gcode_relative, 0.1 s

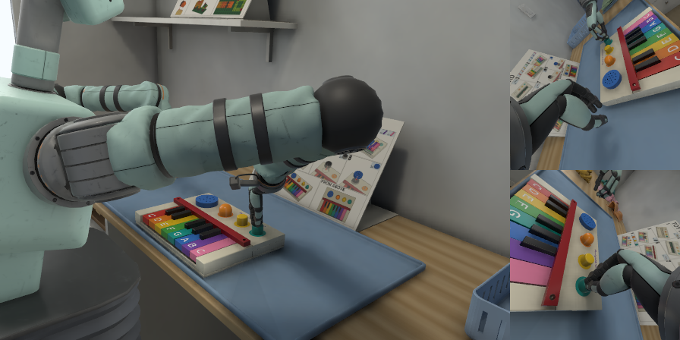R 466 -107 71, 0 0 -100, 49 87 -1, 0, tips 11 34 104, 18 38 104, 3 41 104. L 466 203 109, 0 0 -100, -51 86 0, 15, tips 12 -26 104, 18 -53 105, 3 -53 105. Base. Camera -95 -758 474, 61 72 -32, 77 -64 4

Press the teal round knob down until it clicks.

T1 G91 G1 X0.4 Y0.3 Z4.8 A0.0 B0.0 C0.0 S6.5
T1 M100 (thumb) -0.6 -6.5 1.0
T1 M100 (index) 1.3 6.9 1.1
T1 M100 (middle) -0.1 3.9 0.0
T2 G91 G1 X0.6 Y0.2 Z-0.4 A0.0 B0.0 C0.0 S14.5
